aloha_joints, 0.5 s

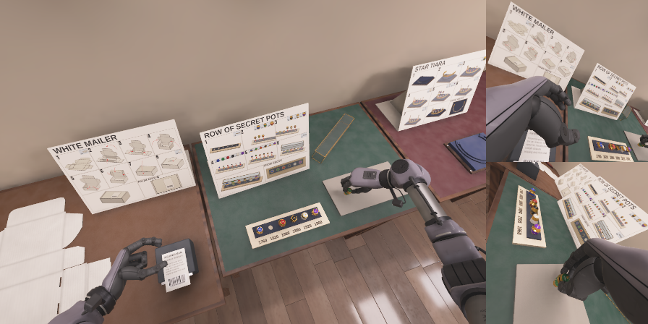R joints 4 46 70 85 -65 -79, 421 -522 67, 7 0 -100, 62 78 4, 12, tips 15 33 125, 22 60 125, 5 60 125, -12 43 55, -28 40 51. L joints -26 23 134 52 -51 51, 369 172 236, 8 -90 -43, -96 -19 22, 48, tips 15 -15 124, 23 -78 126, 5 -78 126, -11 -40 66, -27 -38 59. Torso joints 581. Base. Head -17 60. Camera 223 -20 877, 47 -15 -87, -30 -96 0
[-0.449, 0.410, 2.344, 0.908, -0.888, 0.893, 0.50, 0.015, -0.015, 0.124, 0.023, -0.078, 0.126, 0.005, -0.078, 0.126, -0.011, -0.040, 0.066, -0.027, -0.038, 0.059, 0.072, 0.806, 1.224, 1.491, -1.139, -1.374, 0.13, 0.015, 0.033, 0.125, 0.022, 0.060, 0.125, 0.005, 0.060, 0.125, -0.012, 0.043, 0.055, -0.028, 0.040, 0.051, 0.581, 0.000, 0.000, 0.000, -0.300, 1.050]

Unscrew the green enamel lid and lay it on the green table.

[-0.449, 0.408, 2.343, 0.908, -0.888, 0.892, 0.50, 0.015, -0.016, 0.124, 0.023, -0.078, 0.126, 0.005, -0.078, 0.126, -0.011, -0.040, 0.066, -0.027, -0.038, 0.058, -0.005, 0.836, 1.382, 1.467, -1.077, -1.192, 0.00, 0.016, 0.040, 0.123, 0.022, 0.055, 0.124, 0.005, 0.058, 0.124, -0.012, 0.042, 0.056, -0.027, 0.040, 0.051, 0.581, 0.000, 0.000, 0.000, -0.300, 1.051]
